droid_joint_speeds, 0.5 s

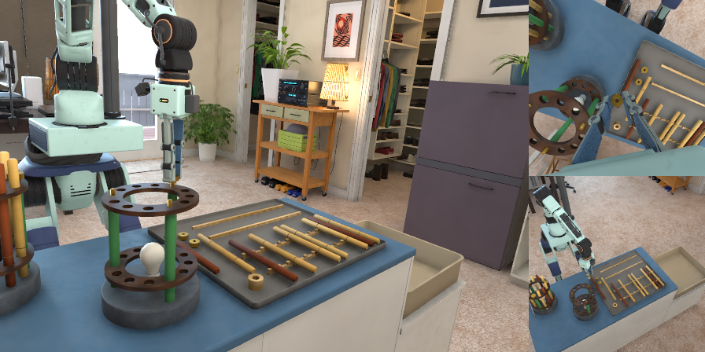R joints 20 32 32 102 -21 52 -18, 517 36 920, 0 0 -100, -62 78 0, 24. Torso joints 327. Base. Camera 1232 -363 1131, -71 66 -25, 67 74 7

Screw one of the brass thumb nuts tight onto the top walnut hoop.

[0.14, 0.32, 0.23, -0.91, -0.16, 0.68, -1.39, 1.00, 0.000, 0.000, 0.000, 0.000]
